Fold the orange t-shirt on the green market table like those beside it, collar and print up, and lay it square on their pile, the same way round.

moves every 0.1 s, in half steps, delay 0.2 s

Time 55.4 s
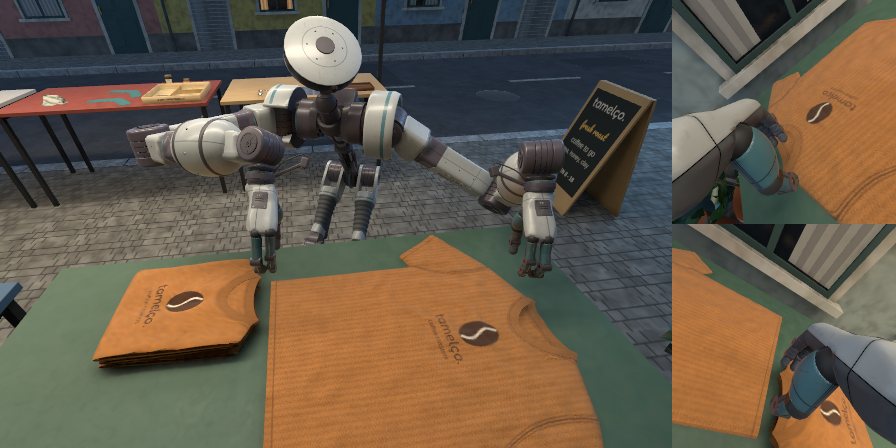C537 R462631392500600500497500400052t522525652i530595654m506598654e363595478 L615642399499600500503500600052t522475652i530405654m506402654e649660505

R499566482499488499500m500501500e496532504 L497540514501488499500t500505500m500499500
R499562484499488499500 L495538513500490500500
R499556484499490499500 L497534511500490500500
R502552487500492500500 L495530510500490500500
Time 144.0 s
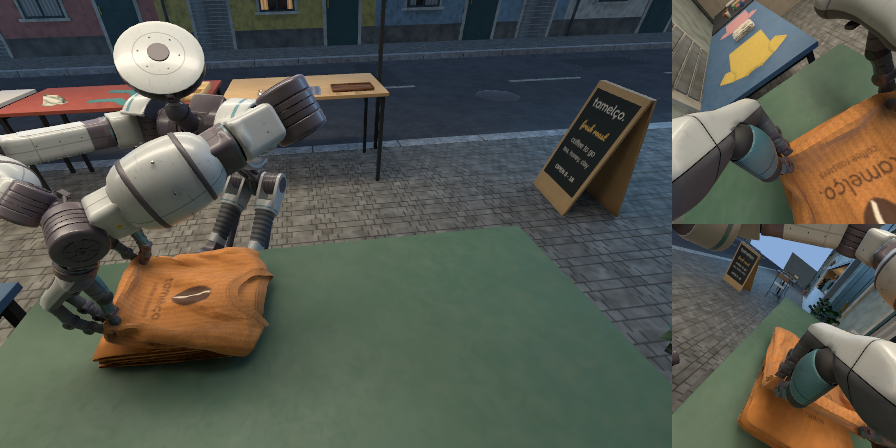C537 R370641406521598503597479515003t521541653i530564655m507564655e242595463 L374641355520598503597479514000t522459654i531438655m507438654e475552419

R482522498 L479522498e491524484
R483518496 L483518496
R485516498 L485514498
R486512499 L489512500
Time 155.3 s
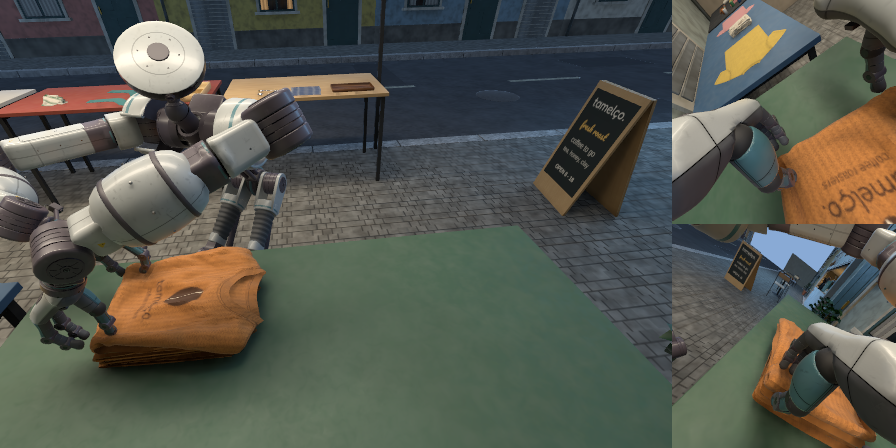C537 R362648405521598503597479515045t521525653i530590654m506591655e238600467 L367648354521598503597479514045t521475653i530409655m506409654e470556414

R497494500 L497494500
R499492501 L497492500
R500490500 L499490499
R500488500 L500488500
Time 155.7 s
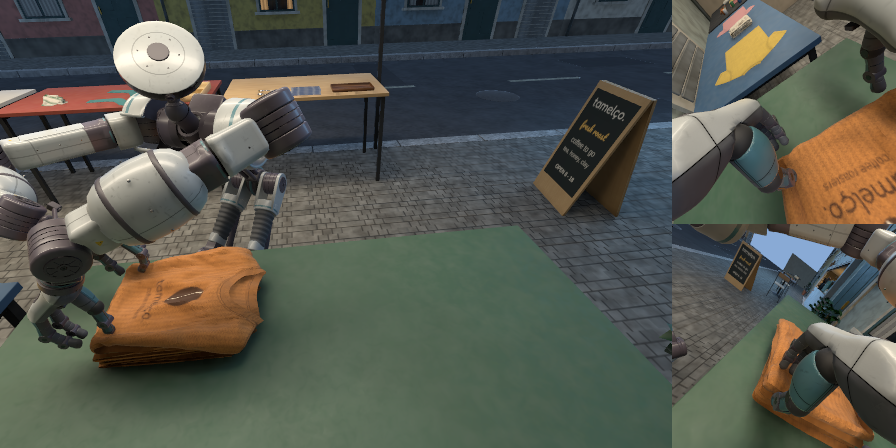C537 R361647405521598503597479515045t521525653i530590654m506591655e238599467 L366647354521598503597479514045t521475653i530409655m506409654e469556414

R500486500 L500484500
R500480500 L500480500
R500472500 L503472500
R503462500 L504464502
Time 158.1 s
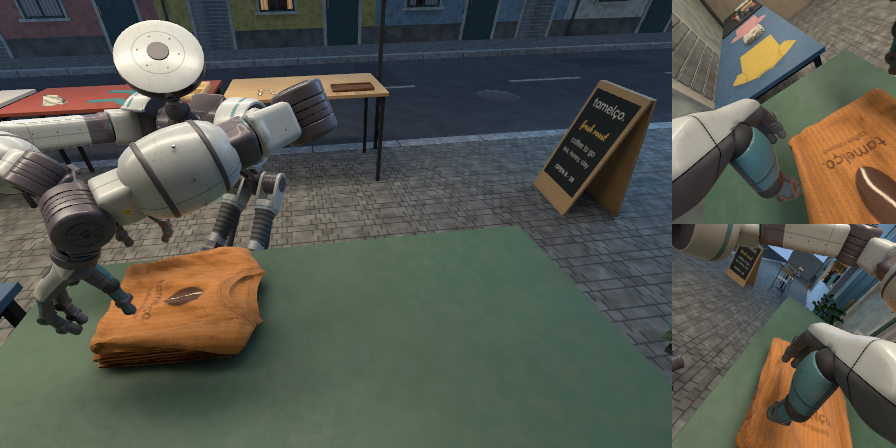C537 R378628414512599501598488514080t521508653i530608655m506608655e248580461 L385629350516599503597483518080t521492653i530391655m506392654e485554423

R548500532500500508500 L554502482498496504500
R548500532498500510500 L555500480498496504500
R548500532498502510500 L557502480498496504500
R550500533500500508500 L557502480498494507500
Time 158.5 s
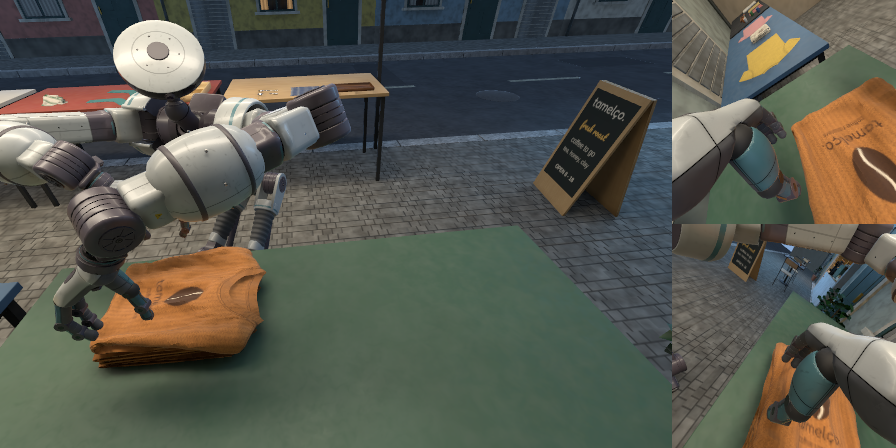C537 R387629420505600501599495513080t521508653i530608655m506608655e255572457 L396629346513599502597487521080t521492653i530391655m506392654e493558426

R550504533500500506500 L557504480498494507500
R552510536 L562510476498492507500
R554516538 L562516476498492507500
R551522537500500500500 L562524476498492507500
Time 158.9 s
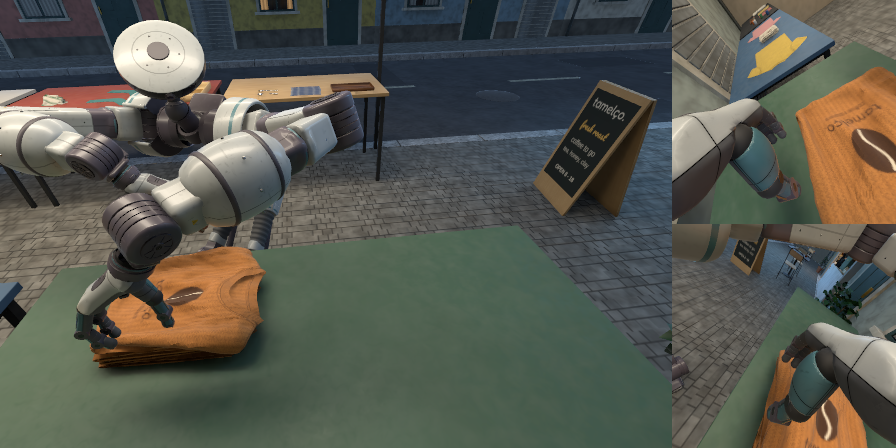C537 R398629427500600500599500513080t521508653i530608655m506608655e263566453 L408630342508600501596492525080t521492653i530391655m506392654e500563430

R548528534 L560528477498492507500
R541532530 L550534481498492507500
R534534523 L542534483498494507500
R525534515 L530534488500496506500
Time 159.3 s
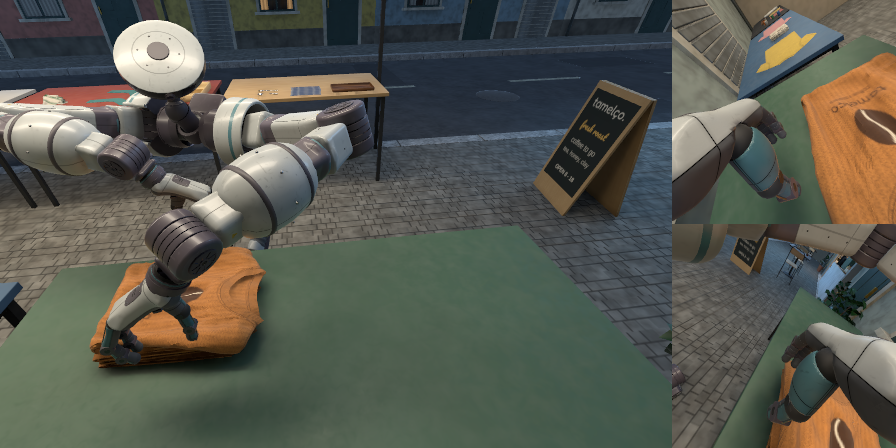C537 R407635435500600500599500513080t521508653i530608655m506608655e271563449 L419635338503600501595497531080t521492653i530391655m506392654e507569433

R518536511 L521536494500496503500
R514536506 L513540496
R510538505 L510540496
R508540503 L509540498
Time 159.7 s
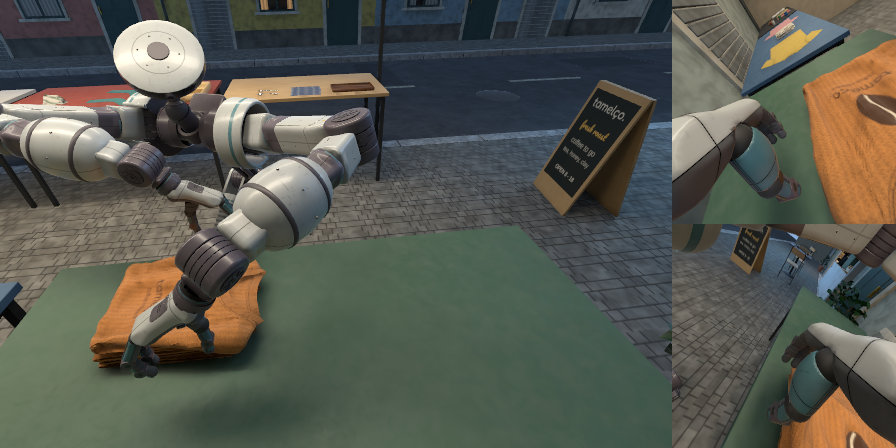C537 R412642437500600500599500513080t521508653i530608655m506608655e275564447 L424643336500600500594500533080t521492653i530391655m506392654e510573434

R507540502 L508540500
R506538500e513502493 L504538502
R504534502e509502495 L504536502
R501528501e504504496 L501532501
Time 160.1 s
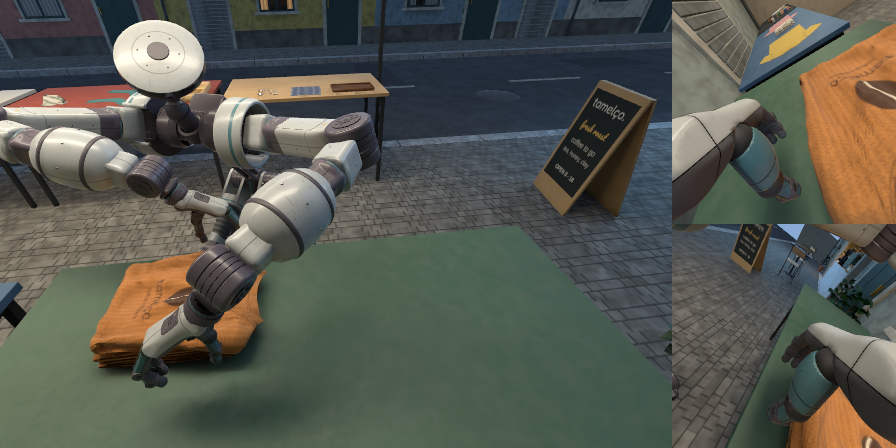C537 R413650438500600500599500513080t521508653i530608655m506608655e278566445 L426651336500600500594500533080t521492653i530391655m506392654e510576434

R501524501e503512494 L501524501
L500514500
R500506500
L500500500
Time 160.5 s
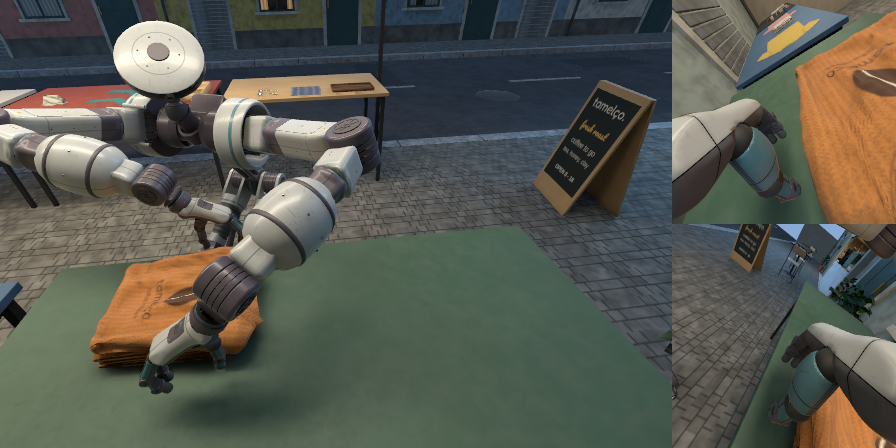C537 R414655438501600500599499513080t521508653i530608655m506608655e279568444 L426656336500600500594499533080t521492653i530391655m506392654e510578434

hold
hold
hold
R499500496 L500500503
R499500493 L500500506
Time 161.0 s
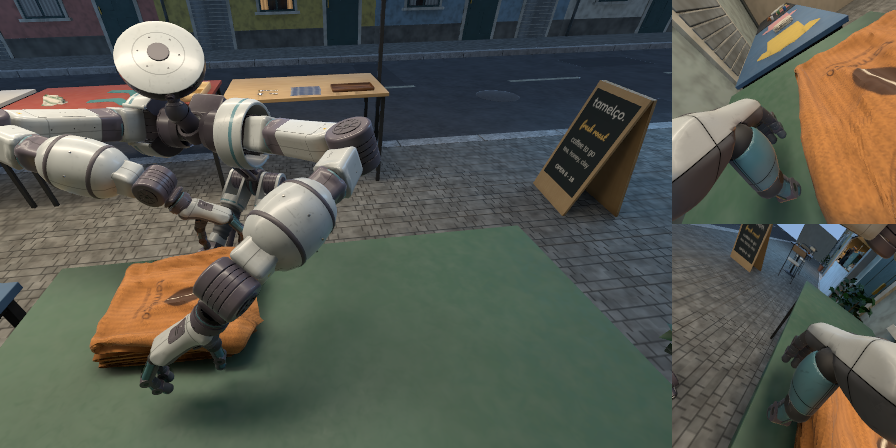C537 R414655438501600500599499513080t521508653i530608655m506608655e279568444 L426656336500600500594500533080t521492653i530391655m506392654e510578434

R499500490 L500500508
R499500490 L498500510
R499500490 L498500510
R500500489 L500500511
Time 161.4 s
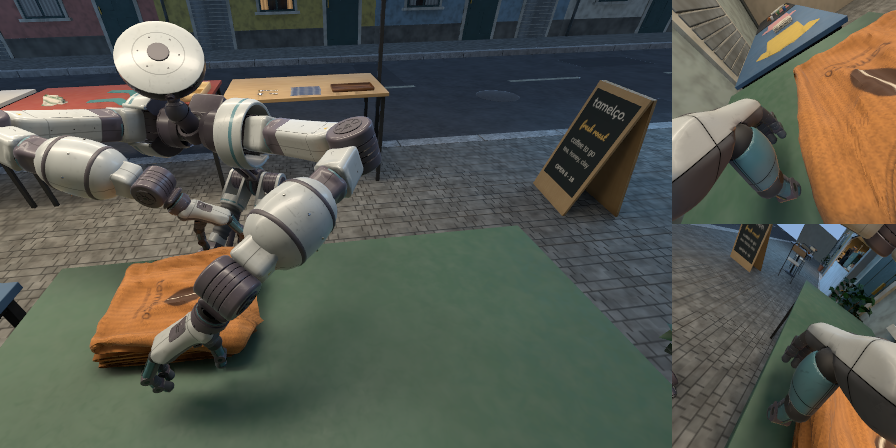C537 R413655436501600500599499513080t521508653i530608655m506608655e279569443 L426656338500600500594500533080t521492653i530391655m506392654e511578435

R499498487 L500498511
R499498487 L500498511
R499500487 L497500511
R500500489 L497500511
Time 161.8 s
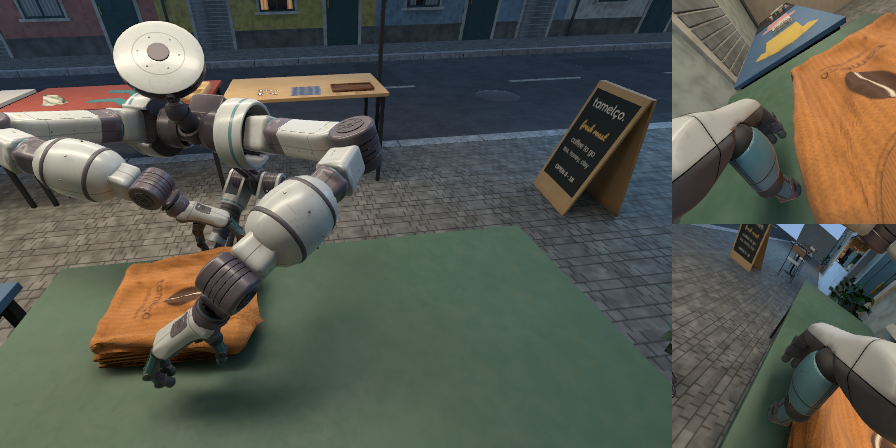C537 R413655434501600500599499513080t521508653i530608655m506608655e279570443 L426656340500600500594500533080t521492653i530391655m506392654e513578436

R500500489 L497500511
R500498489 L500498511
R499500487 L500498511
R499498487 L498498510
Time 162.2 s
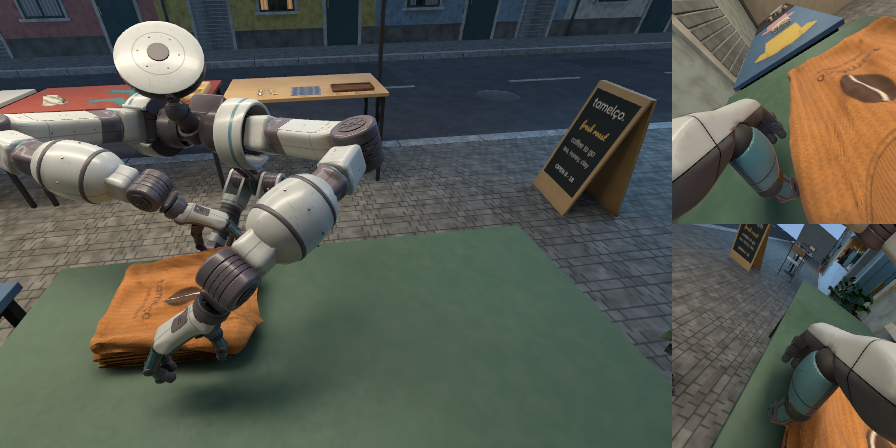C537 R413655431500600500599499513080t521508653i530608655m506608655e279571443 L425656342501600500594499533080t521492653i530391655m506392654e514578437

R499498487 L498498510
R500494489 L498496510
R500494489499500501500 L500496511
R502494490 L500496511
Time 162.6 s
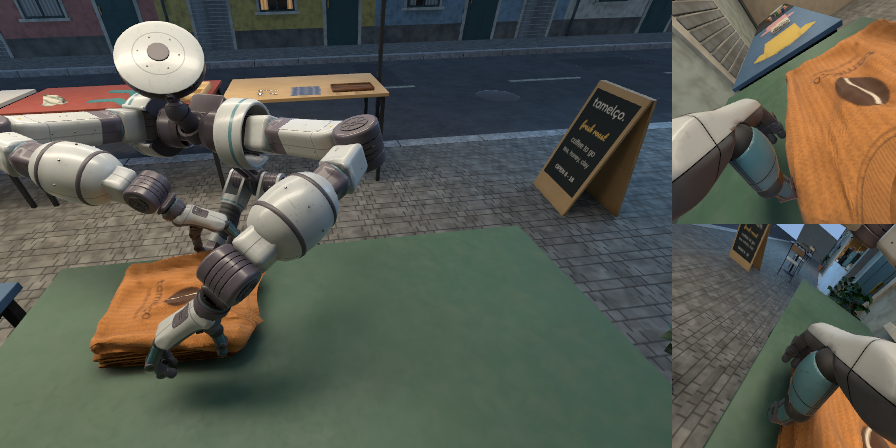C537 R413654429501600500599499513080t521508653i530608655m506608655e279572443 L425655344500600500594500533080t521492653i530391655m506392654e515578438

R500496489 L500496511
R500496489 L498496510
R501496486 L498496510
R502496487 L498496510
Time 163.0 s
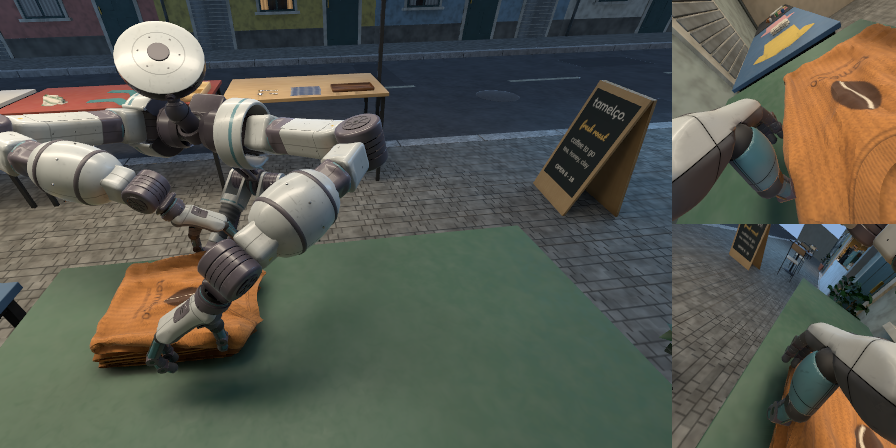C537 R413653426500600500599500513080t521508653i530608655m506608655e279572442 L425654347500600500594500533080t521492653i530391655m506392654e516578440

R503498489 L500496511
R502498490 L500498511
R500498489 L500500511t501500500
R500498489 L500500508
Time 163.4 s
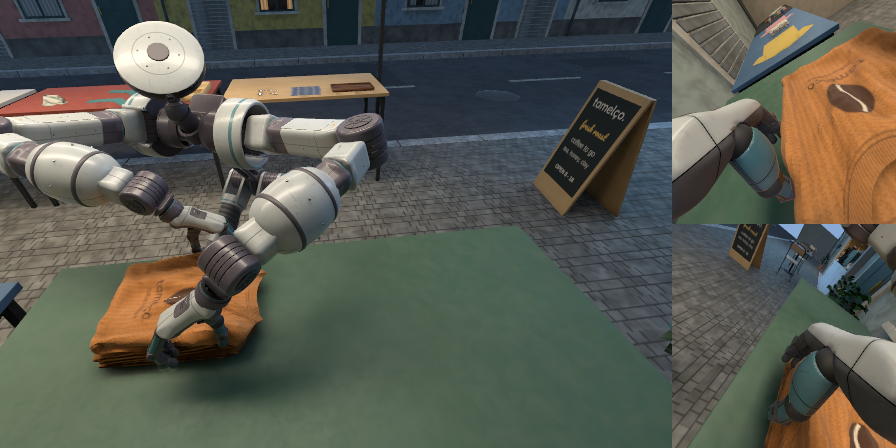C537 R414653424500600500599500513080t521508653i530608655m506608655e280573442 L424653349500600500594500533080t521492653i530391655m506392654e517578441

R500498492 L498498507
R500500494 L498498504
R500500497m500501500 Lt501501500
hold
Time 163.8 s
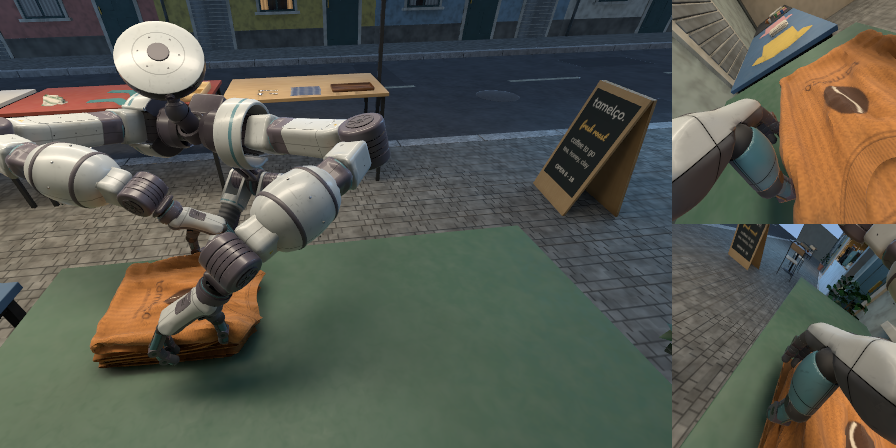C537 R414652422500600500599500513080t521508653i530608655m506608655e280573442 L424653350500600500594500533080t521492653i530391655m506392654e518578442

L500500500
hold
hold
Rm500500499
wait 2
L500500503
L500498506
Rm500500501 L500498508
L498498510499500501500
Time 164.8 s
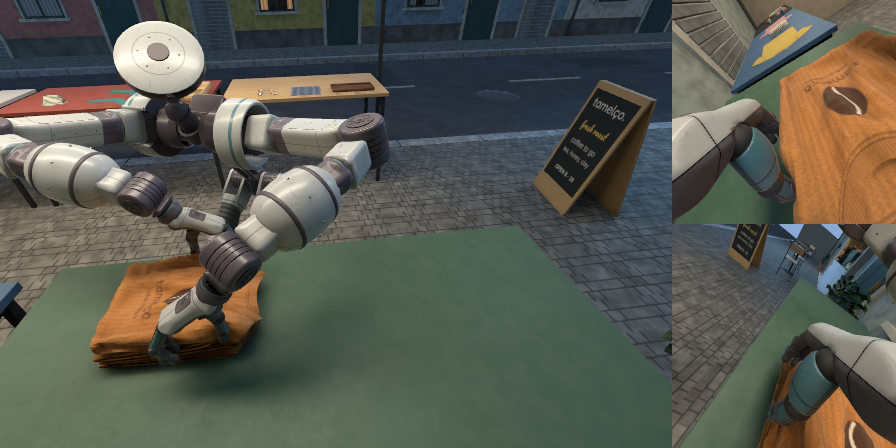C537 R414652422500600500599500513080t521508653i530608655m506609654e280573442 L424653351500600500594500533081t522493653i530391655m506392654e518578442

L500498511t500499500
Rm499500500 L498498513
L500500511501500501500
L500500508
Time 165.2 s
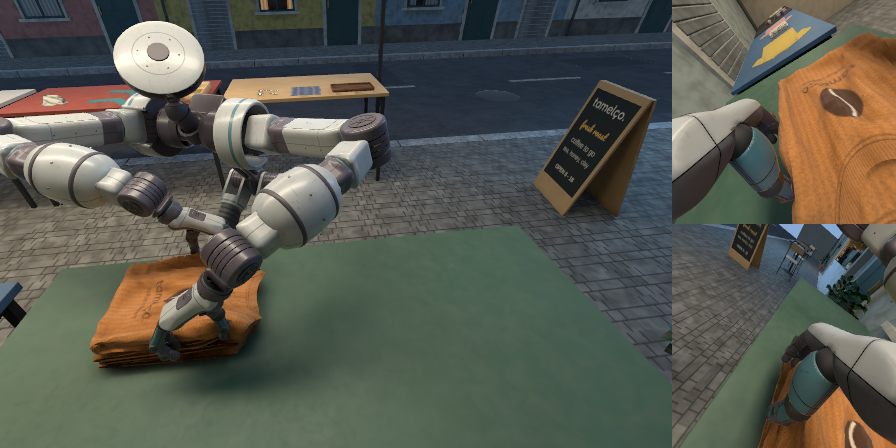C537 R414652422500600500599500513080t521508653i530608655m506609655e280573442 L424653352500600499594500533081t521493653i530391655m506392654e520579444

hold
L500500503t501501500
Li500500499
hold
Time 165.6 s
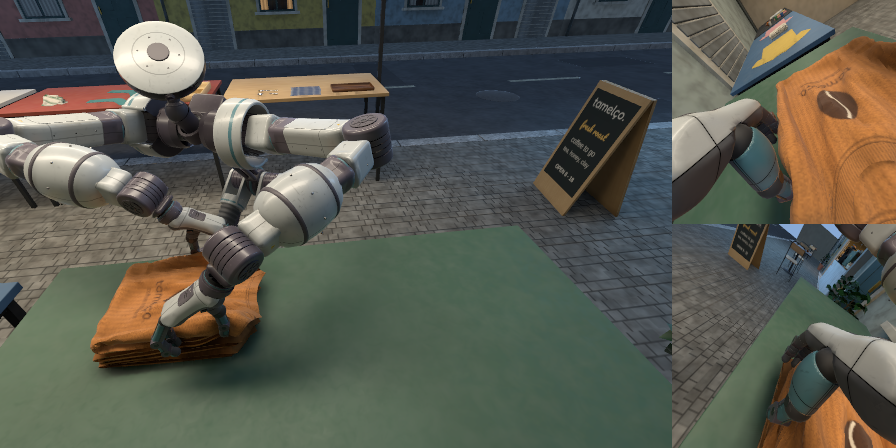C537 R414652422500600500599500513080t521508653i530608655m505609654e280573442 L424653354499600500594501533080t521492653i530392655m506392654e520579445

Rm501500500
L499500499
R500500506 L500500494
R500500511 L500500489
R499502514 L502500485
R499502517 L502500482
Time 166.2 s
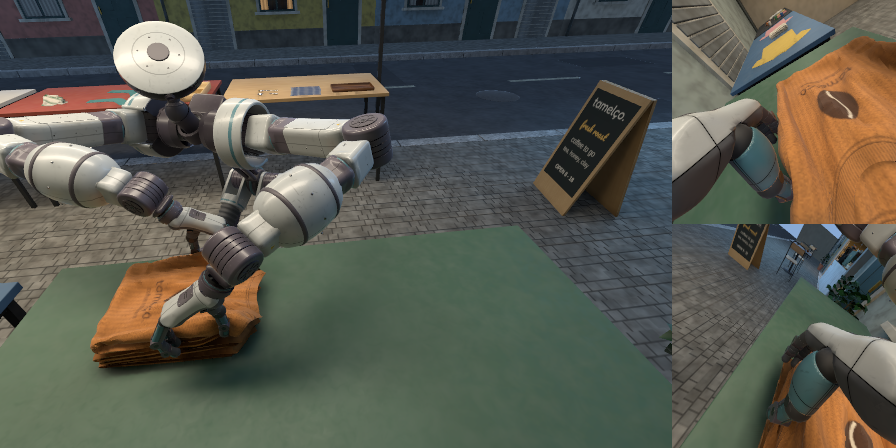C537 R414652423500600500599500513080t521508653i530608655m506609654e280573442 L424653353499600500594501533080t521493653i530392654m506392654e520579444

R498500518 L502502479
R498500521 L501500477499500499500
R498500524 L502500476t499500500
R496498525503500500500 L502498473
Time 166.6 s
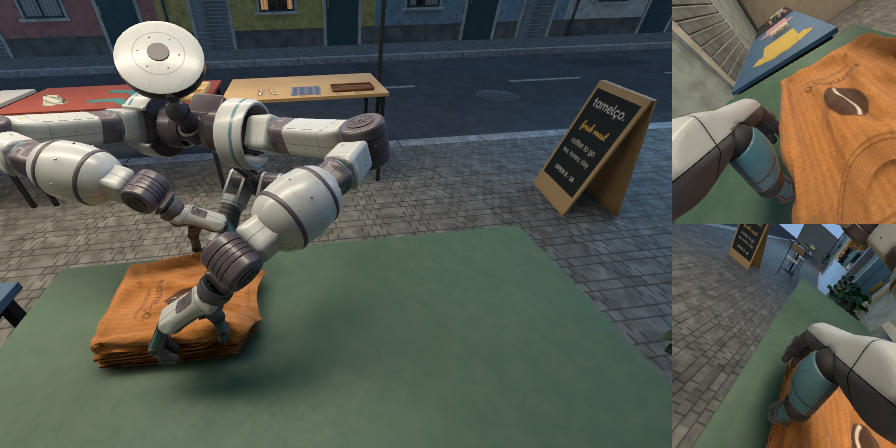C537 R413653427500600499599500513081t521508653i530608655m506609654e279571443 L424653349499600500594501533081t522493653i530392654m506392654e518578442

R496494528 L505498470
R495490530 L506494468
R495484530 L506486468
R492480527 L507480469
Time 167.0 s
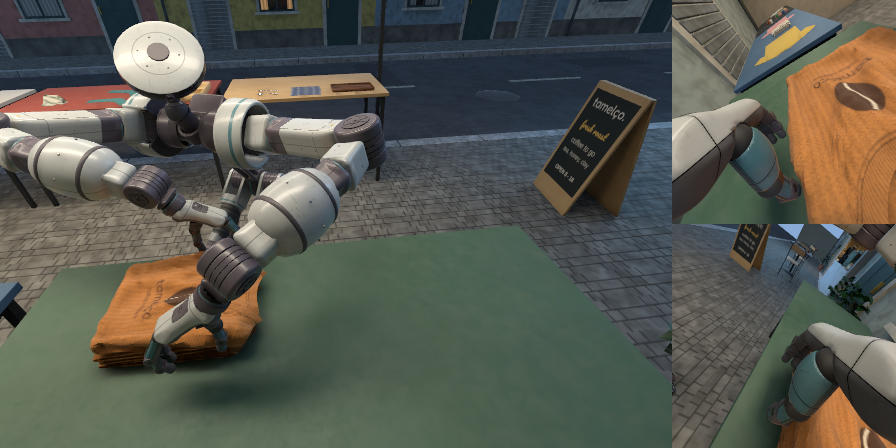C537 R413652433500600501599500513081t521508653i530608655m506609654e278569444 L425652343500600500594500533081t521493653i530392654m506392654e515577438

R489478518 L509478478
R487476509 L512478486
R487474504 L513476493
R487474504500500500500 L513474496
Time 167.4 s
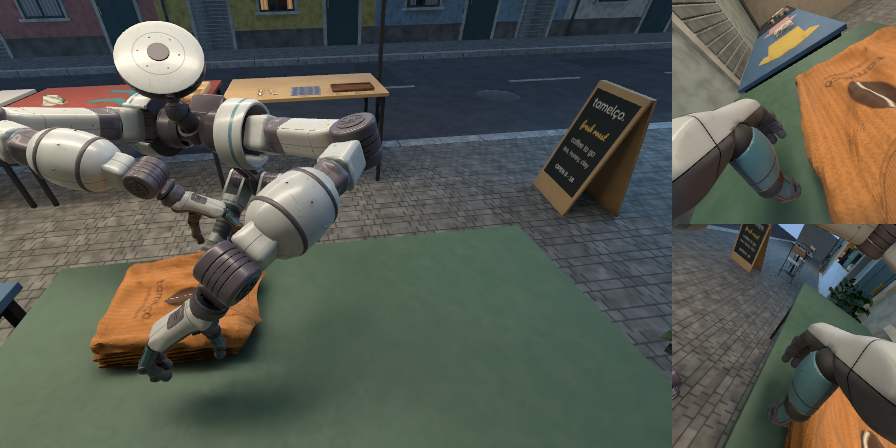C537 R410647436500600500599500513081t521508653i530608655m506609654e275566446 L427648338500600500594500533081t521493653i530392654m506392654e513576437

R487474504 L513472496
R489474502 L513472496
R490472501 L511470498
R490472501 L511470498
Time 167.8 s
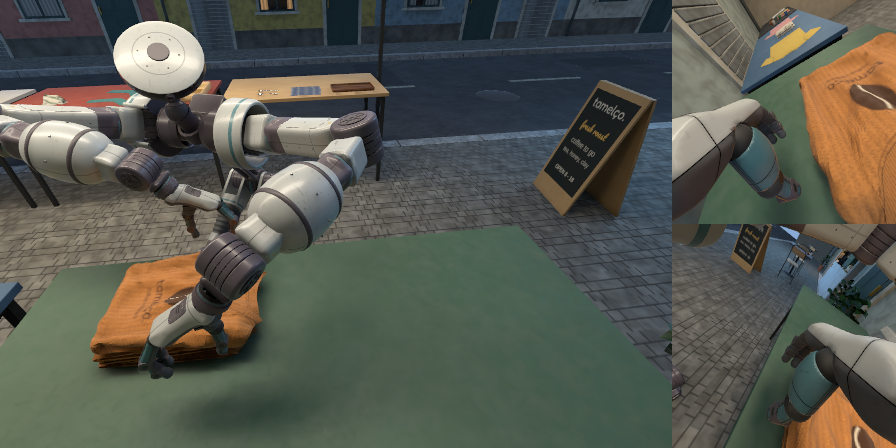C537 R408642437500600500599500513081t521508653i530608655m506609654e272564449 L430643337500600499594500533081t521493653i530392654m506392654e513575438

R489472500 L510470499
R489474500 L508470500
R490474498 L507472502
R493476498 L507474502
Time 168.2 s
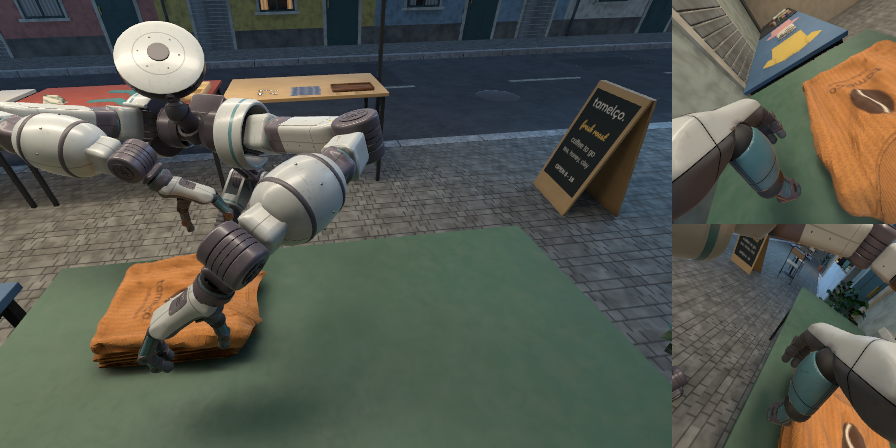C537 R406636437500600500599500513081t521508653i530608655m506609654e270562451 L432637337500600499594500533081t521493653i530392654m506392654e514574439

R494478497 L507478502
R494480497 L507478502
R494484497 L507482502
R494488497 L504486502
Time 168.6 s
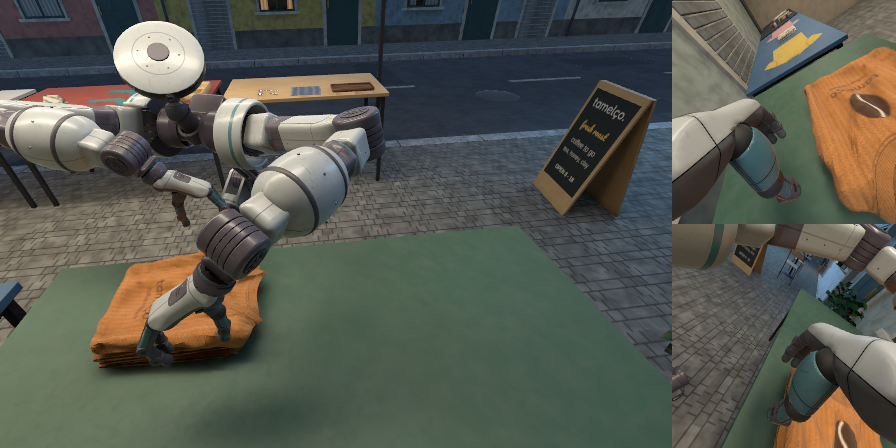C537 R404632437500600500599500513081t521508653i530608655m506609654e268561452 L433632338500600499594500533081t521493653i530392654m506392654e514573440

hold
R499498499 L500498500
hold
hold
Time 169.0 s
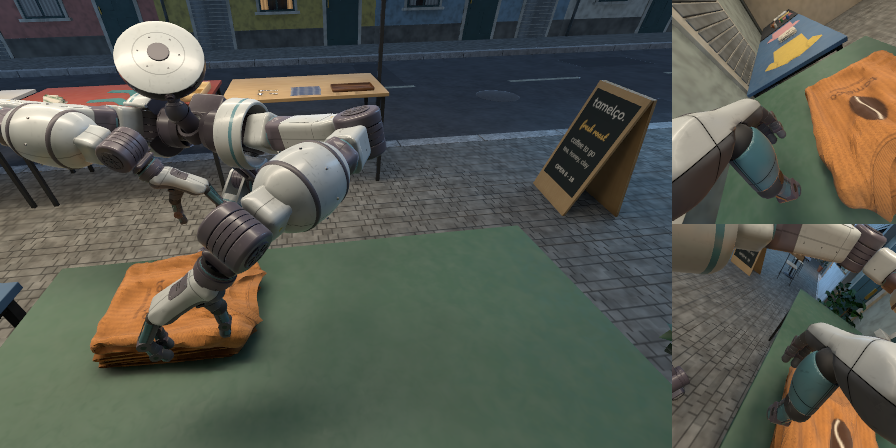C537 R404630436500600500599500513081t521508653i530608655m506609654e268560452 L434630338500600500594500533081t521493653i530392654m506392654e515572440

R500506500 L493504498
R497514500 L483510496
R496522498 L475518496501500499500
R494526497 L470524495
R496532498 L468528494
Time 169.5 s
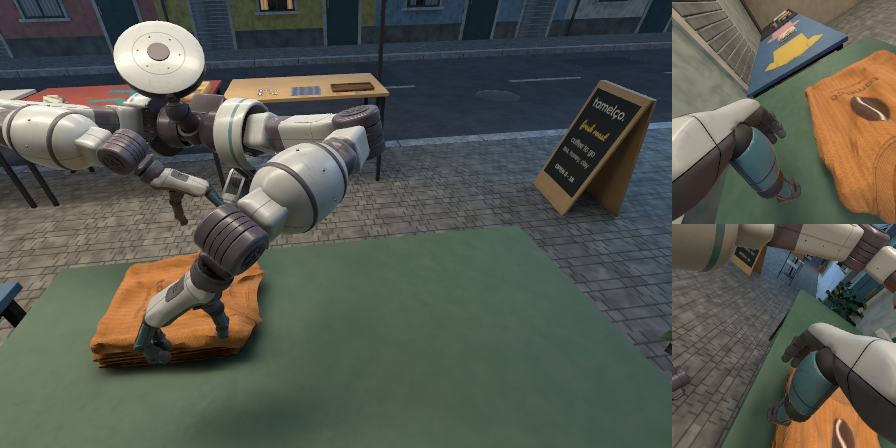C537 R403632436500600500599500513081t521508653i530608655m506609654e267561452 L431632337500600500594500533081t521493653i530392654m506392654e513572439

R496536498 L466532496
R497540497 L465536497
R497540494 L465540500
R497542494 L469542502
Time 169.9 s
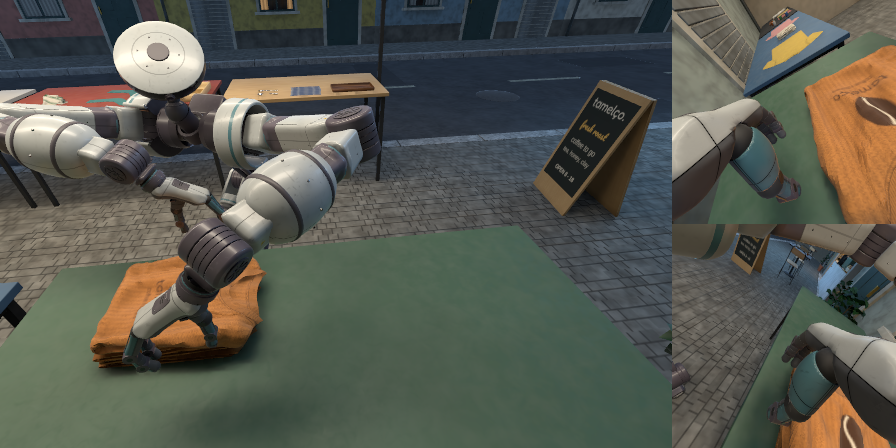C537 R402639436500600500599500513081t521508653i530608655m506609654e267565451 L424638336501600500594499533081t521493653i530392654m506392654e510572435

R496542493 L473542503
R497540494 L477542505
R499536493 L479540506
R499532493 L484540509
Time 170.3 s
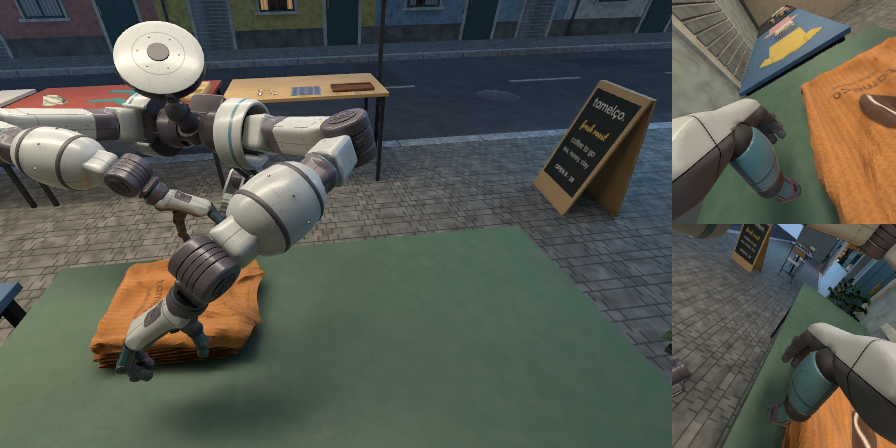C537 R402648434500600501599500513081t521508653i530608655m506609654e267569449 L419646337501600500594499533081t521493653i530392654m506392654e507573432

R499528493 L488534508
R499524496 L493530507
R499518496 L493524507
R500510497
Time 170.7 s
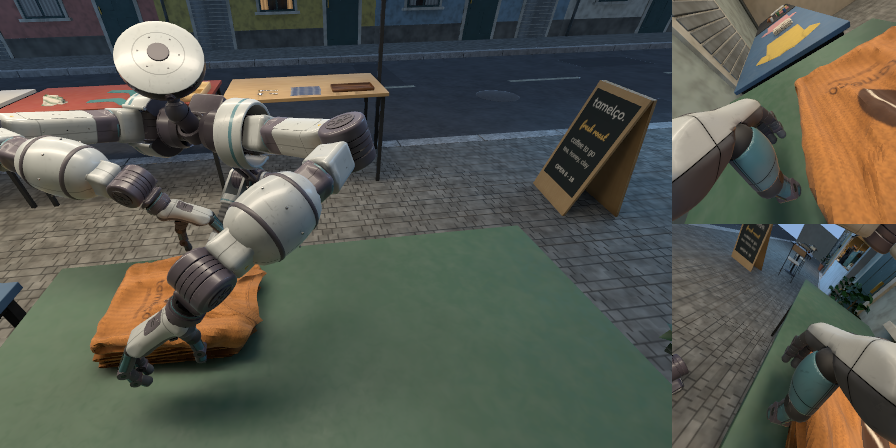C537 R402654433500600501599500513081t521508653i530608655m506609654e268572448 L416654338501600500594499533081t521493653i530392654m506392654e507575431

L499504501
hold
hold
R500500497
R500500494 L500500503
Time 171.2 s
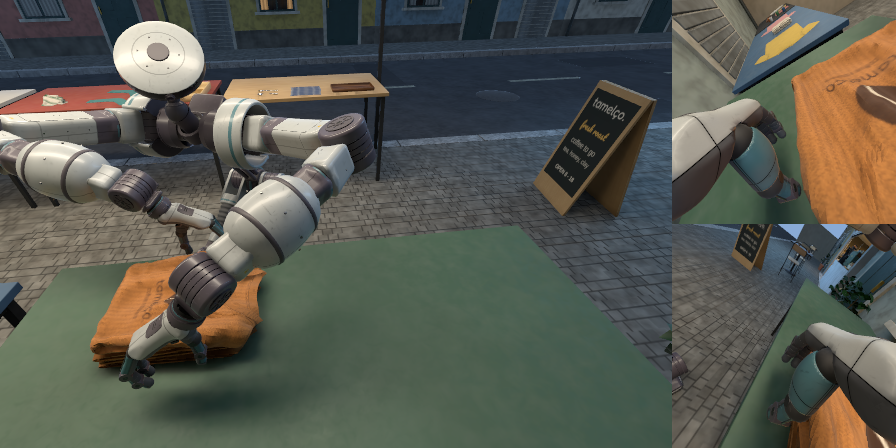C537 R402655433500600500599500513081t521508653i530608655m506609654e268573448 L415655339500600500594500533081t521493653i530392654m506392654e507575431

R502500493 L500500506
R502500493 L500498506
R500498492 L500498508
R500498489497500500500 L500500508
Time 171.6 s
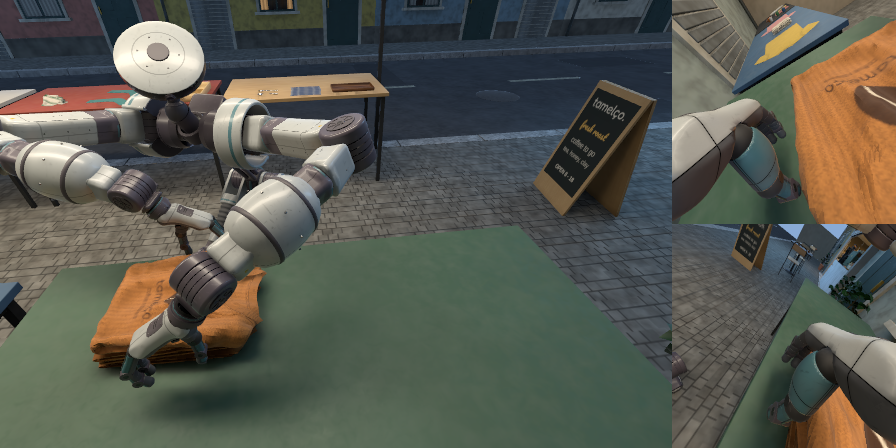C537 R402655431500600500599500513081t521508653i530608655m506609654e268573448 L415655340500600500594500533081t521493653i530392654m506392654e507575432

R500498489 L498500510
R502500487 L498500510
R502498487 L500500511
R502498487 L500498508
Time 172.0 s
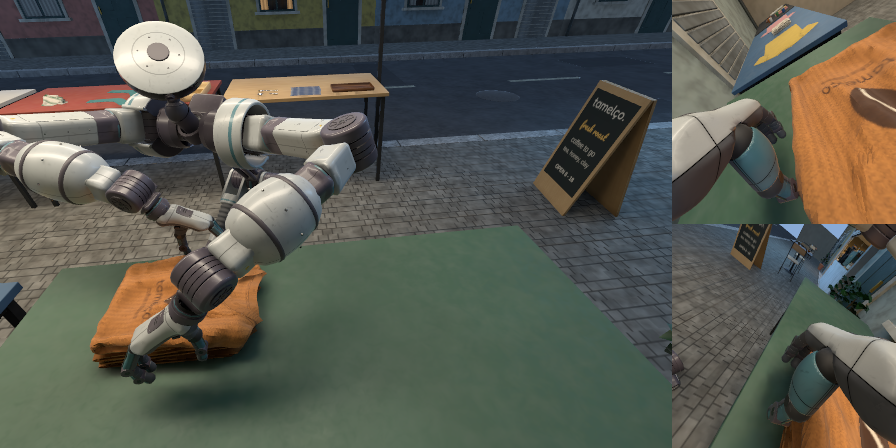C537 R402655429500600499599500513081t521508653i530608655m506609654e268574447 L415655342500600500594500533081t521493653i530392654m506392654e508575432

R500496489 L500498508
R500496489 L500498508
R500494489 L501498510
R502494490 L500496508
